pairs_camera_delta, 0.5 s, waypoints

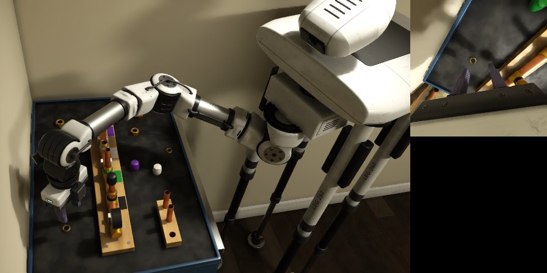R -337 182 979, -15 71 69, 36 -61 70, 43. Base. Camera 923, 15 -71 -69

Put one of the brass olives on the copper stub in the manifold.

position x=-10 y=+29 z=+7 rotation rx=-0.2 ry=-0.2 rz=+0.2
